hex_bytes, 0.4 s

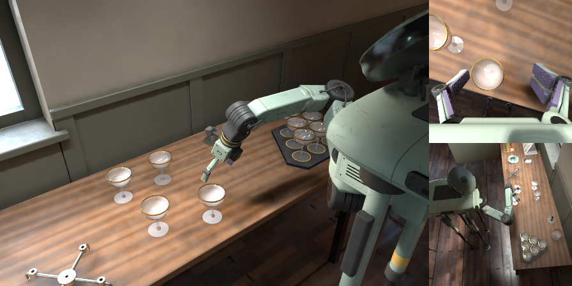R -6 721 942, -30 93 23, 59 -1 81, 114. Base. Camera 900, -1 55 84, 100 1 0

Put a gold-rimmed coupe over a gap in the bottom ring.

7756808E987480D6CE0D2800800800
